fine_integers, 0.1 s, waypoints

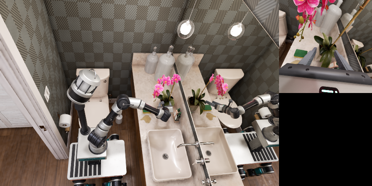R 621 295 284, 28 77 -57, 95 -11 31, 78. Camera 96 -607 1745, 17 57 -81, 99 -11 13
62125,29533,28450,-17263,-17933,-11890,7835

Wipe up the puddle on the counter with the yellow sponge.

59732,28215,25917,-16292,-19580,-12264,7814
